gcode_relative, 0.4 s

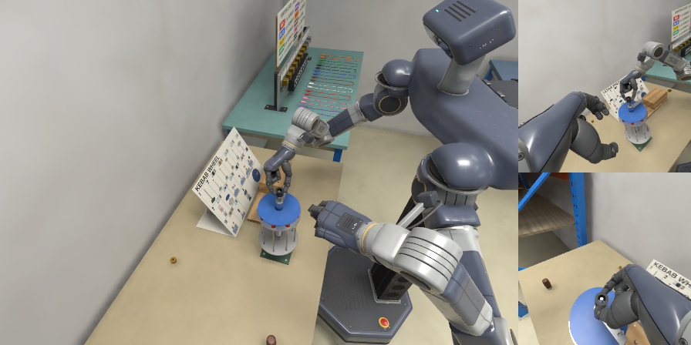R 449 55 1080, -14 48 -87, 97 25 -2, 10, tips 15 30 124, 16 66 125, 7 45 62, -10 43 56, -22 42 51. L 333 292 1237, 0 -42 -91, -79 55 -25, 50, tips 14 -14 124, 24 -79 126, 6 -80 125, -10 -40 66, -21 -39 60. Base. Camera 460 648 1753, 6 -71 -71, -100 -5 -4

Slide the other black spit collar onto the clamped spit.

T1 G91 G1 X0.3 Y0.0 Z-23.6 A0.0 B0.0 C0.0 S0.0
T2 G91 G1 X0.0 Y0.0 Z0.0 A0.0 B0.0 C0.0 S50.1
